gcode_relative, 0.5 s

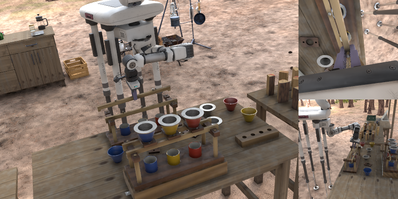R 550 -261 243, -17 7 -98, -96 20 19, 11. Base. Camera 1988 -958 1010, -79 43 -45, 53 84 -12

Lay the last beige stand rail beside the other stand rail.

G91 G1 X-31.2 Y27.8 Z-35.3 A0.5 B1.5 C0.1 S0.2
